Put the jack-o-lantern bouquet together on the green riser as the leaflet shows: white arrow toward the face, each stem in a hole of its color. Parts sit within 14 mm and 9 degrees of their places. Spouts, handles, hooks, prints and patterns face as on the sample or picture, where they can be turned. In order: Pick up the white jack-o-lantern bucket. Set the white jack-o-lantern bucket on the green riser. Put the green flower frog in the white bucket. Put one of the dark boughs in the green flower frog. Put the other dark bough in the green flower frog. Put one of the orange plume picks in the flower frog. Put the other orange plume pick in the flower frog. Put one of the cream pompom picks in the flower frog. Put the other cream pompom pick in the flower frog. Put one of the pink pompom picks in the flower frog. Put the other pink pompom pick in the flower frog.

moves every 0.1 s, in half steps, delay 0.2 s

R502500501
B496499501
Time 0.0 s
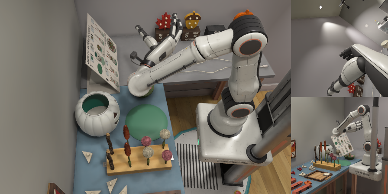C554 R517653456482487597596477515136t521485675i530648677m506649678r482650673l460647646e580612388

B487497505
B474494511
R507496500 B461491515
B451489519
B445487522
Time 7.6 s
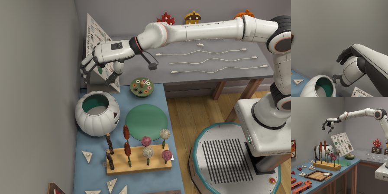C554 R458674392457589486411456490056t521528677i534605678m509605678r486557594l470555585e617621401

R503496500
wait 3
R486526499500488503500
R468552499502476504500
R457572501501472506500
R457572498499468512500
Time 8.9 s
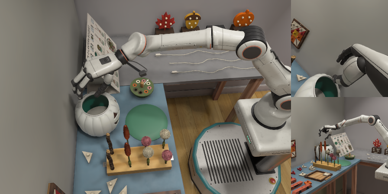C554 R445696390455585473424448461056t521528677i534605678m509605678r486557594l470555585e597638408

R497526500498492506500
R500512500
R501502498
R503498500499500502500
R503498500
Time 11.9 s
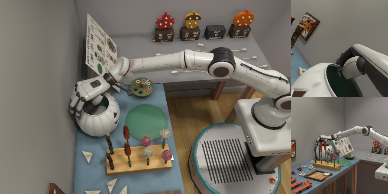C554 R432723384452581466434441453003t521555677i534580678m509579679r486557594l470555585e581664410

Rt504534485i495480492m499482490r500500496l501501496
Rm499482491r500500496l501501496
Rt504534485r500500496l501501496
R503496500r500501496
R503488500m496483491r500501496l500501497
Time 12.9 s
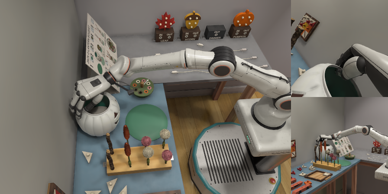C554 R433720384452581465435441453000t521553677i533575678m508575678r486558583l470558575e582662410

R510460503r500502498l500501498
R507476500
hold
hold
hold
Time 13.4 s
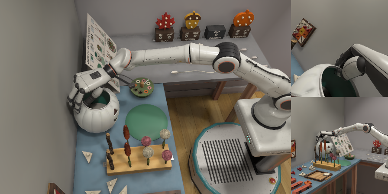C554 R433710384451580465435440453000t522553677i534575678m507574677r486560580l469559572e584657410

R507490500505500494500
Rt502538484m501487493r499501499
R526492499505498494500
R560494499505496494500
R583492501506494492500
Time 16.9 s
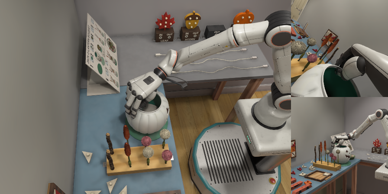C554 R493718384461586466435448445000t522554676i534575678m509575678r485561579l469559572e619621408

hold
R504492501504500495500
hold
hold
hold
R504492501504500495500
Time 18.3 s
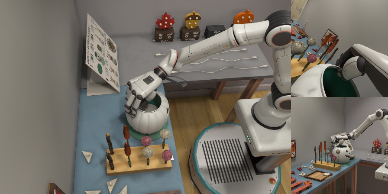C554 R493718384460585466435448445000t522553676i534575678m509575678r486561579l468559572e619621408

Rt500499499i500502499m500502499
Rt500499499i500503499m500503499r499500500l501500500
Rt500493499i501511500m500510499r499498503l502498503
Rt499488500i500514500m500515500r499497509l501499503
R502500501t499484500i500517500m500518501r500498507l501498508
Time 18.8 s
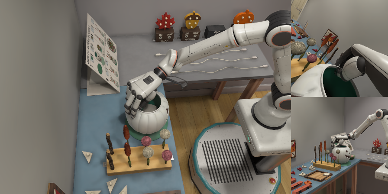C554 R493718384461586466434449445007t522550676i534579678m509578677r487561579l468559572e619621408

Rt500490500i499511500l501499505
Rt500495500r500500503l502497505
Rl501498504
R508494503499500502500r500500503
R517484510498498503500r500500503l500500503
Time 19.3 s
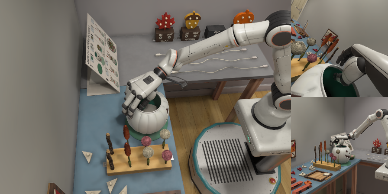C554 R493718384462586466434449445042t521535676i534597678m509598678r486558587l469556579e619621408

R526474519r500500503
R528468523r500500503l500501502
R527460520
R523446517r500499502
R518432513
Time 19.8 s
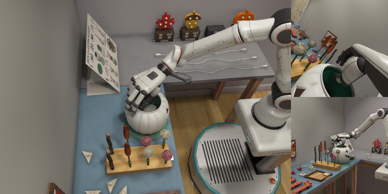C554 R497713387460585465435447445042t521534676i534598678m509598678r486558592l469555584e624618408

R515426511
R511438508
R506470505
R502494501
hold
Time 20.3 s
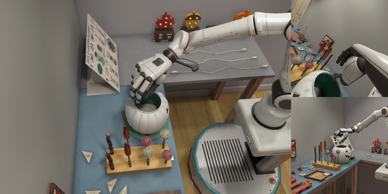C554 R502697391461585465435447445042t521534676i534598678m509598678r486557594l469556585e633614407

hold
Rt500499501i500502501
Rt500490502i499514503m499488492
Rt500473503i496530503m498473472
Rt501463501i494541499m499465446
Rt501463497i490534496m500477442
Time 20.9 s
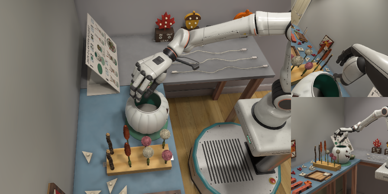C554 R502696391461585465435448445045t521532677i533602679m509596676r486557594l469556585e634614407

Rt500475496i491521495m501490462
Rt500487497m501500482
Rm501500493
hold
R500488520498502496500t500509501i500495501m500500498
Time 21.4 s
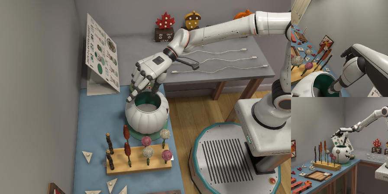C554 R502696391461585465435448445097t521486676i522648676m508561610r486557594l469556585e634614407

R498472560495504486500t500515501i500490502
R495468595492506477500t499515501i500490502
R494482610490508470500t499512500i500488500
R493508609489510467500t500512500i500488500
R492534603489510467500t500513500i500490500
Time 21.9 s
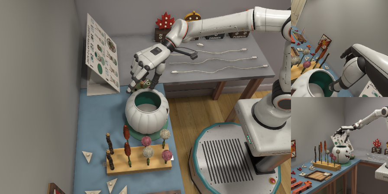C554 R501692403468587463429452448081t522498677i521639678m509562606r486557594l469556585e631615410

R492554596490508470500t500513500i500490500
R494566590489508475500t500511500i500489500
R496570584491508479500t500509500i500489500
R495574581493508480500t500509500i500489500
R495576578493508480500t500509500i500488500
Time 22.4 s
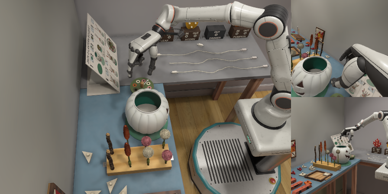C554 R500702430491589454414470459053t521517677i521621678m509562606r486557594l469556585e617627425

R496580576493508480500t500509500i500488500
R497582575493510480500t500500499i500497500
R498584568494510478500t501512498i501487498m500500497r500501497l501500498
R500580554492508477500t500501500i500496500m500501500r500501500l501500500
R502564531491506481500t500502501m500500501
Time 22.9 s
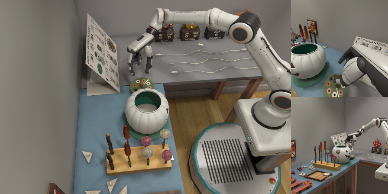C554 R499724451506584447407486467033t521529677i522605678m509561605r486557594l469556585e604646441

R503544512495504486500t500504500i500494499m500500501r499500500l500500501
R502520501499502492500t500500501i499500500m500500501r500500501
R501504496
hold
Rt500499500
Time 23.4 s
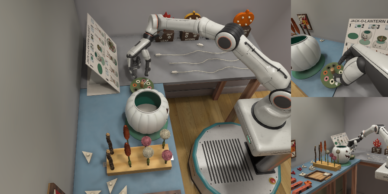C554 R500740459517579441404500472023t522535676i522597677m509561605r486557593l470556584e598663449

hold
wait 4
R502498497
hold
hold
hold
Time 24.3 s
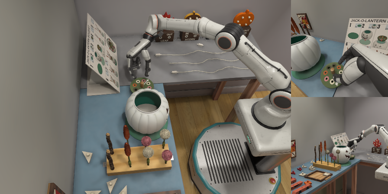C554 R500740459517579441404500472028t521532677i521601678m509562606r486557594l470556584e598663448

R509514481t500506500i500495500
R513528465
R513530465t500506500i500494500
R509524477t500505500i500494500
R506518485t500505500i500494500
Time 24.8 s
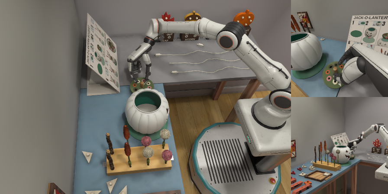C554 R501744454517579441404500472021t521537677i522597678m509562605r486557594l470556584e598660447

R504508491t500505500i500494500
R504500495500500500500t500505500i500494500
R502498497t499505500i500494500
Rt500505500i501494500
Rt500505500i501493500
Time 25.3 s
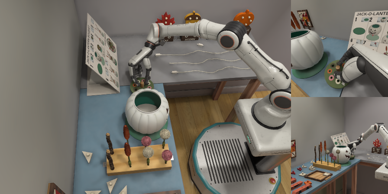C554 R502748452517579441404500472010t522544677i522588679m509562605r486557594l470556584e598658445

Rt500501499i500498499
Rt501508497i501492497m500500498r500500498l500500499
Rt501515495i502486495m500499495r500500496l501500496
Rt502520494i503482494
Ri503482494m500500495r500500496l501501496
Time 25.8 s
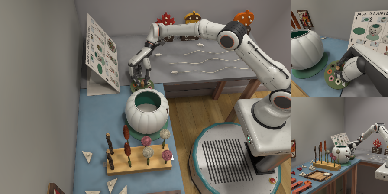C554 R502748451517579441404500472005t521547676i522584678m509562605r486557593l470556584e598658445

Rm500500495r500500496l501501496
Rr500500496
R501486498m500500496r499501496l500501497
R501474498m500500496r499501496l500501497
R503456500
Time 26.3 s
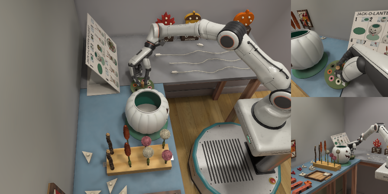C554 R502748451517579441404500472003t521548676i523583678m509562597r486557587l470557578e598658445

R503444500m500500496r500501496l500501497
R501446498m500500496l500501497
R501458498
R502474497m500501497r500502498l500501499
R501486498
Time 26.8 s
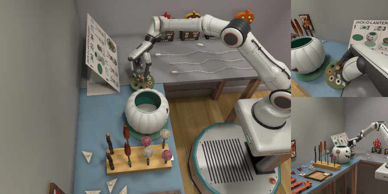C554 R502736451517579441404500473003t521548676i523583678m509562591r486559581l469559573e600654444

hold
hold
hold
hold
R504460481501514498500
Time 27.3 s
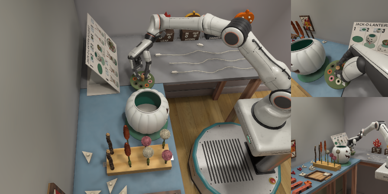C554 R502734451517579441404500472004t521548676i523583678m509563589r486560580l469560572e601653443

R507422463501528498500
R508398459503532500500
R508404466502532497500
R506406465502532497500
R507410456502532497500
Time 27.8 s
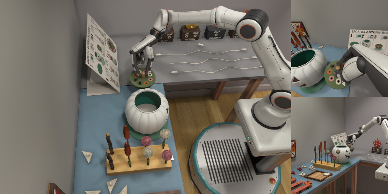C554 R502718445506579439400502492004t521548676i523583678m509563589r486560580l469560572e609637436

R510416443501532498500
R513426435503530500500
R515436425503530500500
R517446416503528500500
R519460410503526500500
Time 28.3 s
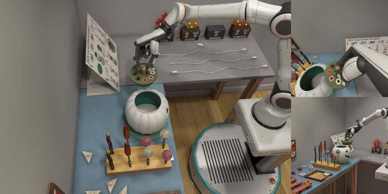C554 R503697430489580441403504523004t521548676i523583678m509563589r486560580l469560572e628618418

R518472407502526501500t504518494m500501500r499501499
R518484411500526503500
R519496417500526503500
R516508435499522502500
R512516457498518503500
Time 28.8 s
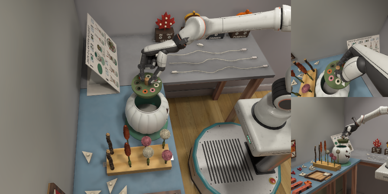C554 R507689406474581447412503548004t522548676i523583678m509564589r485561580l469560572e649610402

R507514478498514503500
R504508491499508502500
hold
R502500501
hold
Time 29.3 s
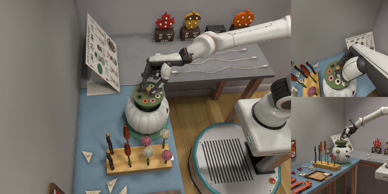C554 R509693398465580451419501559004t522548676i523583678m509564589r485561580l469560572e657609398

hold
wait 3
R502498504
hold
R500498503
hold
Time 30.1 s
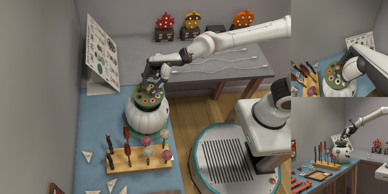C554 R509693398465580451419501559004t522548676i523583678m509564589r485561580l469560572e657609398

hold
R504514501502498501500
R507532500502494504500
R507536500
R503532502
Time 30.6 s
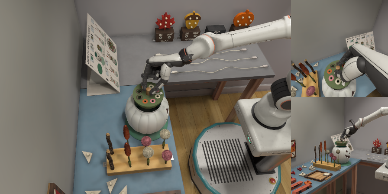C554 R509696398466580451418500558004t522548676i523583678m509564589r485561580l469560572e656609398

R502528501
R502528501
R503520500
R503512500
R502504501
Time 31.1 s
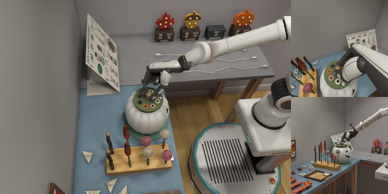C554 R509704399465580450418500557004t522548676i523583678m509564589r485561580l469560572e653609399

R503502502
Rt501518495
hold
R502498501
hold
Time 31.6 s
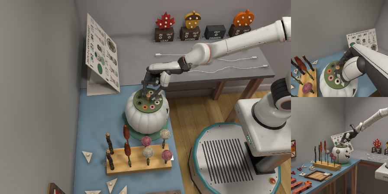C554 R509705398465580450418499557004t523548676i523583678m509564589r485561580l469560572e652609399

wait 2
Rt500515495i502485495
Rt500506498i501493498
Rt500499500i500501500
Rt500499500
Rt500499500i500502500
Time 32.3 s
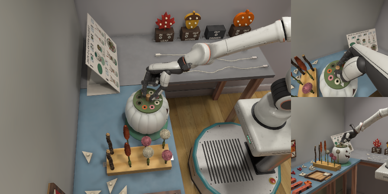C554 R509705398465580450418499557005t523547677i523584678m509564589r485561580l469560572e652610399

Rt500498500i500502500
Rt499496500i499505500m500500501r501500501l500500501
Rt499491500i499509500m500501505r501497504l499500504
Rt499493500m500498509r501497509l500497507
Rt499496500i499505500m500496509r500499506l501495506
Rm499498508r499499504l502497506
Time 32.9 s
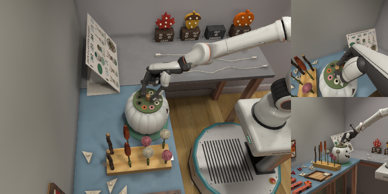C554 R509705399465580450418499557014t523542677i522590678m509564591r486560581l468560574e652610399

Rm499502505r499500503l502498504
Rm500502505l501501504
Rm500500503r500500503l501500503
Rm500500502r500500503
Rm500500502r500500503l500500501
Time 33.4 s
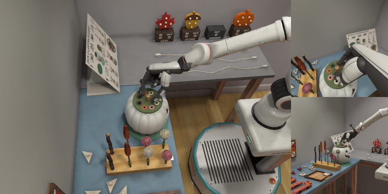C554 R509705399465580450418499557020t522538677i522596678m509563602r486558590l470555583e652610399

Rr500500502
Rt500499500i500501500r500499502
R509486509t500496500i500504500
R516470519
R511458518500492500500
R500456507500480497500
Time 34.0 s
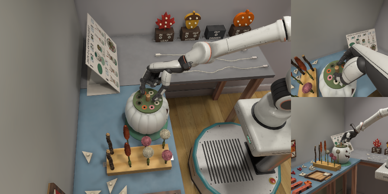C554 R510703400465580450418499557023t522536677i522598678m509562605r486557594l469555585e653609399

R472470477500474497500
R447488447497472498500
R430502429496472499500
R424504427496474499500
R422504431496476502500
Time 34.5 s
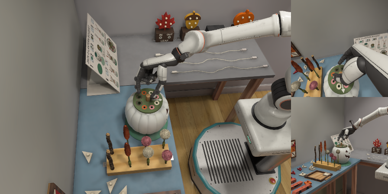C554 R504696393477579444408502539026t522534677i522599678m509562605r486557594l469555585e648610400

R421502435495476504500
R417500437495476504500
R414500437494476505500
R418504440492472504500
R420508439492470504500
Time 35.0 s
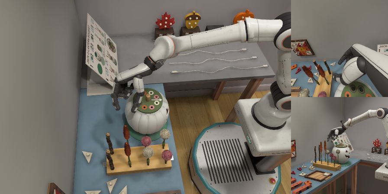C554 R483697375492578438401503515026t522534677i522599678m509562605r486557594l469555585e623618402

R440516444494474505500
R465522452495480504500
R484516468495488504500
R493508482
R499502494
